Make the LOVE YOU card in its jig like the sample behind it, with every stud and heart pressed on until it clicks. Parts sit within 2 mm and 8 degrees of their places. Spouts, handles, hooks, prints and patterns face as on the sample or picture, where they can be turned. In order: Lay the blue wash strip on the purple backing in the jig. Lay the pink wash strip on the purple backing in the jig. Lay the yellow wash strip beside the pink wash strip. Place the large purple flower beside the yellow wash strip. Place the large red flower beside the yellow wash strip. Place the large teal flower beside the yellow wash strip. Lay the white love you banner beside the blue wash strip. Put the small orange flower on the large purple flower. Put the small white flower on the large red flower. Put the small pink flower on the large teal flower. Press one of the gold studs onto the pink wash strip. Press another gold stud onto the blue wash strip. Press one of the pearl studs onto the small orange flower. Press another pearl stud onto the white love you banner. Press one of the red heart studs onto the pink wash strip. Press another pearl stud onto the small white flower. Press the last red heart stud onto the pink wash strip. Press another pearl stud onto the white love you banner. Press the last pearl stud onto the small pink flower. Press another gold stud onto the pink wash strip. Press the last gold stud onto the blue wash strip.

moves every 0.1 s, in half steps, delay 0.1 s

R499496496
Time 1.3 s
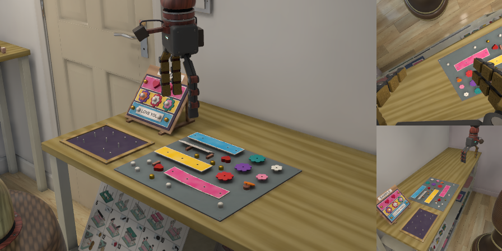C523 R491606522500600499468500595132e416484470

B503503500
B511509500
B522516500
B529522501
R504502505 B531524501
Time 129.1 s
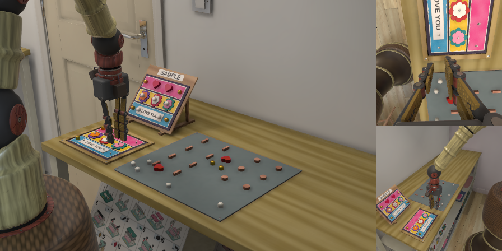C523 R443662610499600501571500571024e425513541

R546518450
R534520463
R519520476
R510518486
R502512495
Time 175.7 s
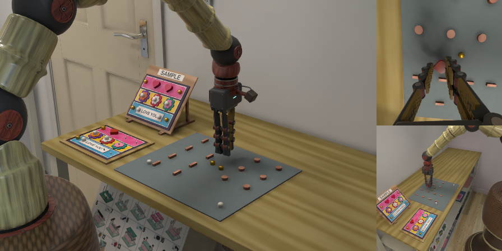C523 R520668603500600500440500420025e466532540

R469478515500540500500
R465482516500542500500
R462484517500542500500
R460486518501540502500
R458488521501540502500
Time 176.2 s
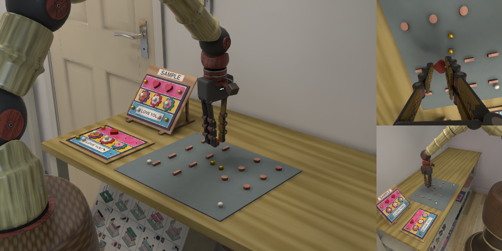C523 R511663607500600500414500449025e459527541

R457488521501540502500
R457490521500540500500
R456490519502540499500
R456492519502540499500
R457492521501540502500
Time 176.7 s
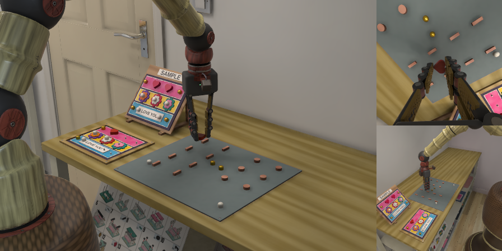C523 R501661613500600500402500480025e455526543

R458494521501542502500
R458496521501542502500
R456496519500540500500
R456494519500540500500
R457494521500540500500
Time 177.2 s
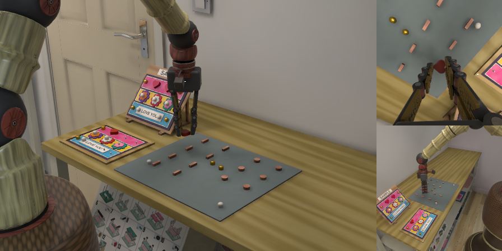C523 R491661619500600500401500516025e449525546

R457494521501540502500
R457496521501540502500
R458496521503540501500
R457496521502540499500
R456496519500542500500
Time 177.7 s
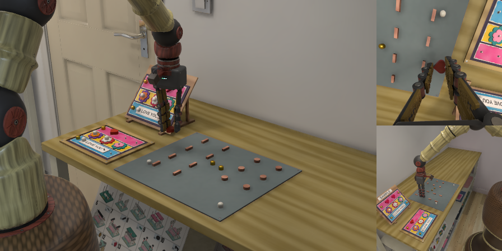C523 R480660625500600500413500550025e444525549

R456498519501542502500
R457498521501540502500
R457498521501540502500
R457498521500540500500
R458498519500540500500
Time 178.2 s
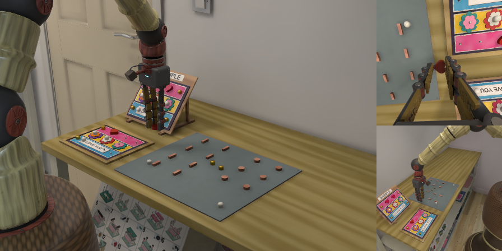C523 R469661631500600500437500578025e438526552

R458498521500540500500
R458498521503540501500
R458500521503540501500
R460502518500542500500
R467500514500532500500
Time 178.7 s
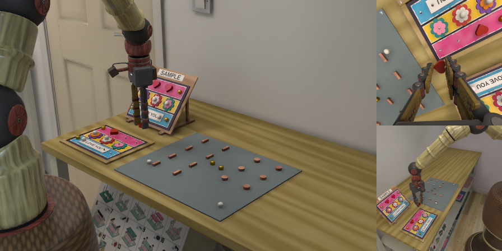C523 R458661637500600500469500595025e433528556

R483498506500516500500
hold
hold
hold
R483498506500516500500
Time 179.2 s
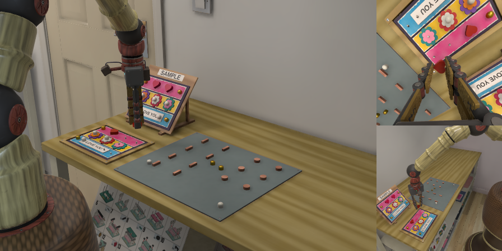C523 R454662639500600500483500599025e431529557

R469502515500532500500
R463504517500540500500
R467506514502542499500
R472508512503542501500
R474508511501540502500
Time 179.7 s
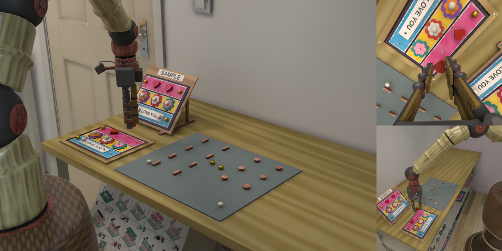C523 R447664643500600500513500599025e427531560

R482510508501540502500
R485512505500540500500
R490514501500540500500
R493514498500540500500
R497512499502540499500
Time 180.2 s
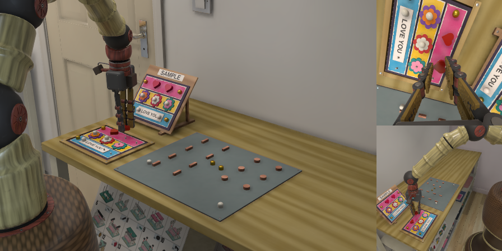C523 R444667645500600500544500590025e426534562

R499510496502540499500
R499506496500532500500
R499504496500524500500
hold
R497498499500504500500
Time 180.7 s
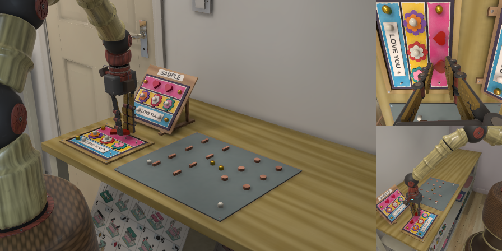C523 R444671645500600500570500571025e426536563

hold
hold
hold
R501502496
R501506496
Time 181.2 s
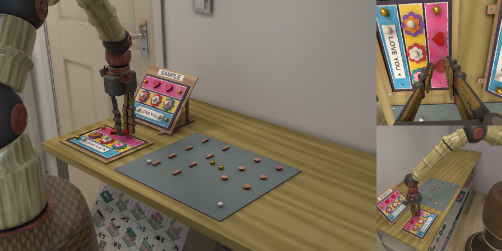C523 R444671645500600500570500571025e426536563

R501510496
R501506496
R501506496
R499504496
hold
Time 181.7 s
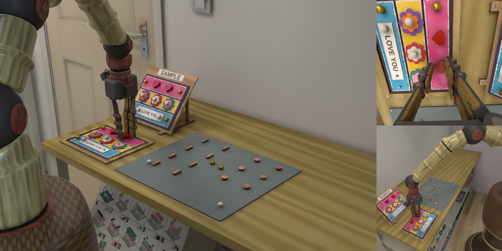C523 R444674645500600500570500571025e426538564

hold
hold
R499506496
R499514496
R498522494
R498528494
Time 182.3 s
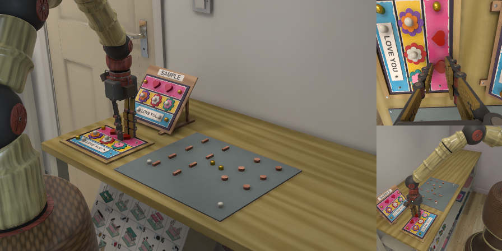C523 R444674645500600500570500571026e426538564

hold
hold
hold
R498510494
R499498496500502500510
R499496496500502500508
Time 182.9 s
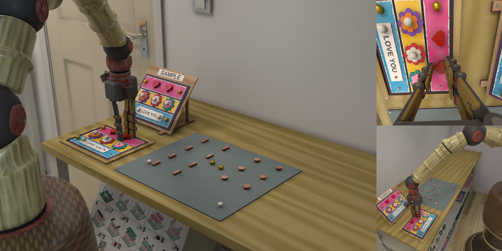C523 R444675645500600500570500571025e427539565

hold
hold
hold
hold
R499494496
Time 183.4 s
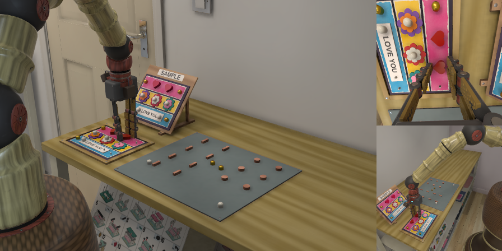C523 R444675645500600500571500571033e426538564

R499486496
R499474496500498500490
R502454493
R505442484500496500500
R519448456500494500500
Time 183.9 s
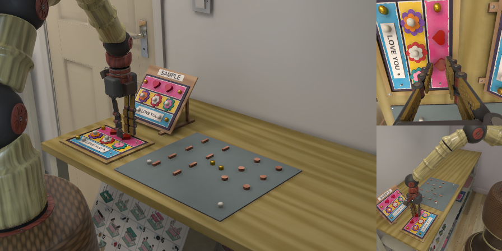C523 R444671644500600500570500571024e426535562

R532462428500494500500
R541478405500492500500
R546488400500490500500
R546496400499490498500
R543500405497490499500
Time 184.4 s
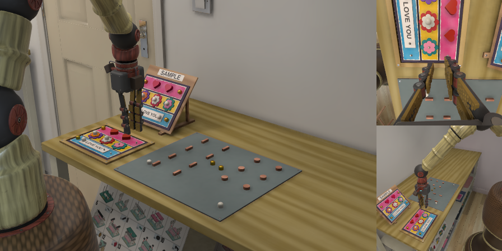C523 R452662626500600501565499576024e430522550

R538504413497490499500
R533508423498492501500
R525514438500494500500
R519516456499494498500
R511518471497494499500
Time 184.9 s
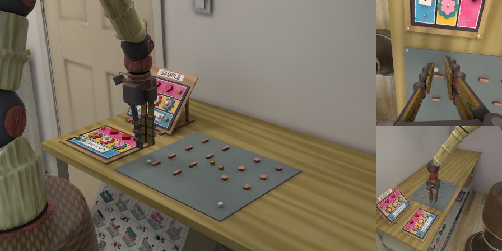C523 R462665606500600501559500580024e435516541

R505516484
R502512493
R501506496
hold
hold
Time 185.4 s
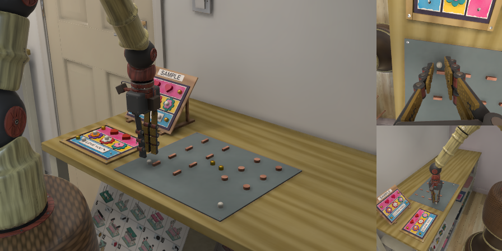C523 R464669602500600500557500582024e437518541

R497496499
hold
hold
R499496498e504498511
Re506502511
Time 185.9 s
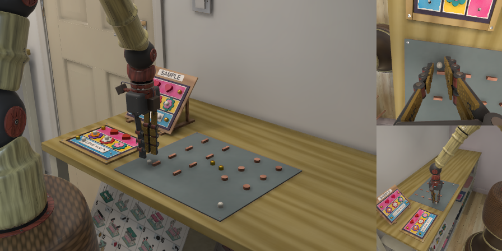C523 R463669602500600500557500582024e437518541

hold
R499500498
R499508496
R499514498
R499520498
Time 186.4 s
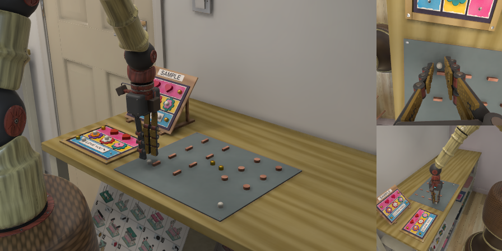C523 R464670602500600500557500582024e437518542

R499520498
R499516496
R499508498502500499500
hold
hold
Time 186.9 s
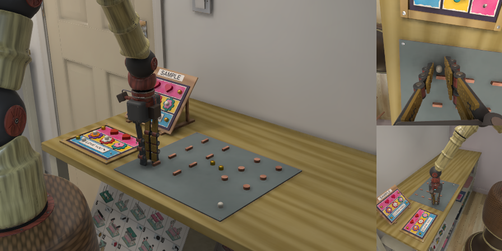C523 R464675602500600500557500582024e438521544

hold
R499496496500500500477
hold
hold
hold
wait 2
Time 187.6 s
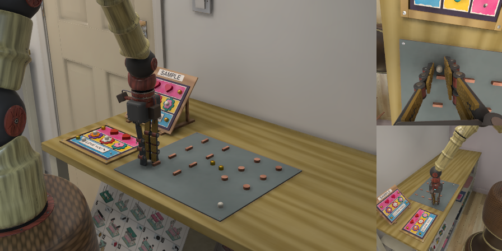C523 R464675602500600500557500582016e438521544

hold
hold
hold
hold
R497492499
R497482499
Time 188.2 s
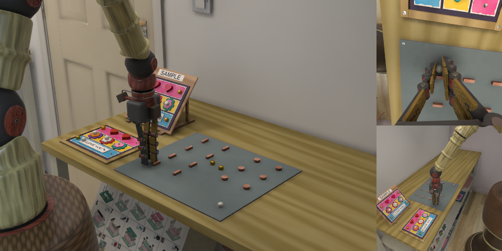C523 R464675602500600500557500582013e438521544

R497466499500502500500
R496450499
R478446510500504500500
R454452526500506500500
R430468541500508500500
